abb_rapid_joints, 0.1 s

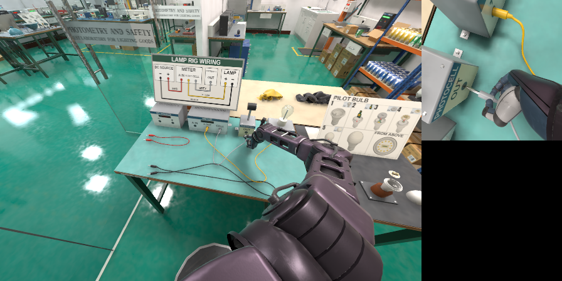R joints 9 69 -26 72 69 -43 149, 461 -531 839, 84 18 -51, -40 -43 -81, 2, tips 16 28 90, 15 47 91, 5 38 53, -9 36 47, -18 35 43. Torso joints 718. Base. Camera 115 -49 1439, 56 -39 -74, -57 -82 0
MoveAbsJ [8.5,68.5,-25.6,72.1,68.8,-42.8,148.9], vmax, fine, tool0;
g_MoveTo 1.6;
Set_thumb [15.9,28.2,89.8];
Set_index [15.5,47.1,91.4];
Set_middle [5.2,37.7,52.6];
Set_ring [-8.5,35.9,47.2];
Set_little [-18.2,35.2,42.7];
Set_torso [718.2];
Set_base [0.0,0.0,0.0];

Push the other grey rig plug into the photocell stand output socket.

MoveAbsJ [9.5,68.0,-25.7,71.1,68.4,-43.0,148.3], vmax, fine, tool0;
g_MoveTo 0.0;
Set_thumb [18.5,49.0,76.0];
Set_index [20.5,28.1,76.3];
Set_middle [5.2,37.8,52.5];
Set_ring [-8.8,35.3,47.0];
Set_little [-17.9,35.2,42.6];
Set_base [0.0,-0.3,0.0];
